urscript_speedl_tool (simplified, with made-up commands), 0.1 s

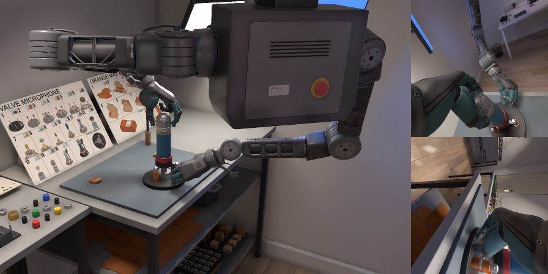R -76 701 1369, -58 62 52, -68 -2 -73, 5, tips 14 32 124, 15 61 125, 6 44 74, -10 40 66. L -127 506 1415, -1 100 -1, -99 -1 -11, 54, tips 15 -12 124, 24 -82 125, 6 -81 125, -10 -40 65. Base. Camera 738, 1 37 93, 100 -3 0

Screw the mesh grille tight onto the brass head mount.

right: speedl(in_tool([0.000, 0.000, 0.000, 0.00, 0.00, 0.00]), a=5)
right: rq_move(248)
right: set_thumb([0.000, 0.000, 0.000])
right: set_index([0.000, 0.000, 0.000])
right: set_middle([0.000, 0.000, 0.000])
right: set_ring([0.000, 0.000, 0.000])
left: speedl(in_tool([0.004, -0.007, 0.002, 0.03, 0.01, -1.41]), a=5)
left: rq_move(112)
left: set_thumb([0.000, 0.000, 0.000])
left: set_index([0.000, 0.000, 0.000])
left: set_middle([0.000, 0.000, 0.000])
left: set_ring([0.000, 0.000, 0.000])
set_base([0.000, 0.000, 0.00])
